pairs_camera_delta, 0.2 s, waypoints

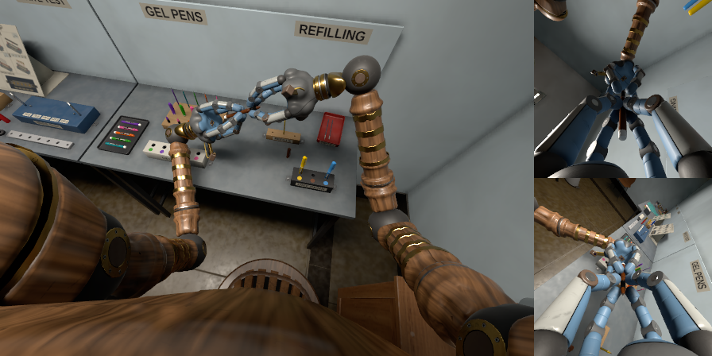R -32 -203 627, -87 10 48, 15 -88 46, 18, tips 0 -19 179, 19 0 179, 1 19 179, -19 0 179. L -85 -198 656, 86 -14 -49, 48 56 68, 7, tips 0 14 178, 14 0 178, 0 -13 179, -13 1 178. Camera 771, 0 -48 -87

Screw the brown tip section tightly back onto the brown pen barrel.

R: position x=+0 y=+0 z=+0 rotation rx=+18.4 ry=-2.2 rz=-10.2 grip=+1 thumb thumb_x=+0 thumb_y=+0 thumb_z=+0 index index_x=+0 index_y=+1 index_z=+0 middle middle_x=+0 middle_y=+0 middle_z=+0 ring ring_x=+0 ring_y=+0 ring_z=+0 | L: position x=+1 y=+0 z=+0 rotation rx=-18.6 ry=+2.3 rz=+10.2 grip=-7 thumb thumb_x=+1 thumb_y=-9 thumb_z=-5 index index_x=-12 index_y=+0 index_z=-7 middle middle_x=+2 middle_y=+11 middle_z=-6 ring ring_x=+6 ring_y=+1 ring_z=-3
